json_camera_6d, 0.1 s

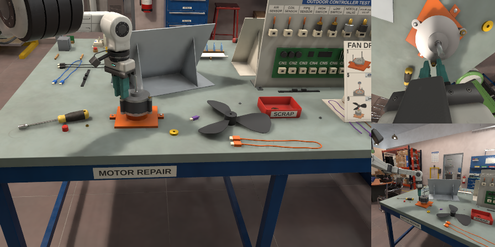R -217 -103 1118, -3 86 51, 81 32 -49, 19. Base. Camera 1479, 4 -86 -51
{"arm": {"position": [-0.217, -0.103, 1.118], "rotation": [0.579, -0.398, 0.712, 0.814, 0.317, -0.486], "gripper": 0.019}, "base": [0.000, 0.000, 0.000]}

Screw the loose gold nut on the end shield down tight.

{"arm": {"position": [-0.216, -0.102, 1.117], "rotation": [0.138, -0.501, 0.854, 0.990, 0.099, -0.102], "gripper": 0.019}, "base": [0.000, 0.000, 0.000]}
